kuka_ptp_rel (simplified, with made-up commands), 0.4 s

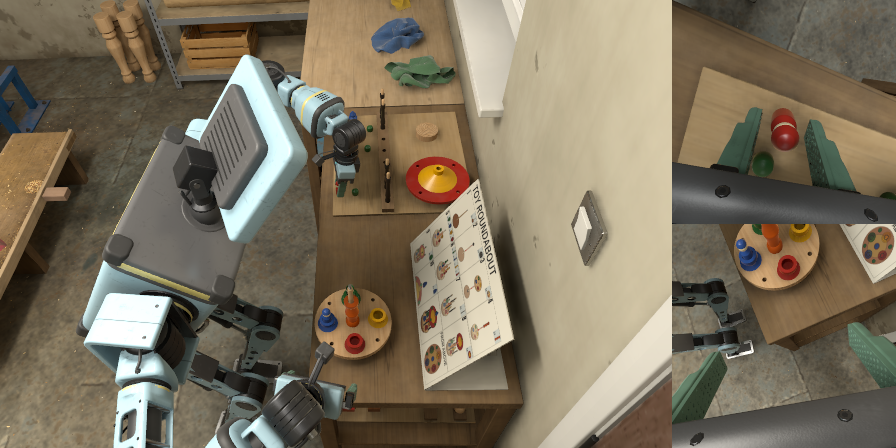R joints 126 76 -67 118 125 -87 -36, 412 -280 256, 4 54 -84, 100 -9 -1, 110. L joints 115 89 -91 126 93 -89 -127, 337 409 38, -18 -5 -98, -27 96 0, 40. Torso joints 315. Base. Camera 550 -625 1190, -14 61 -78, 99 14 -6

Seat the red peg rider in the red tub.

L: GRIP(0.0)
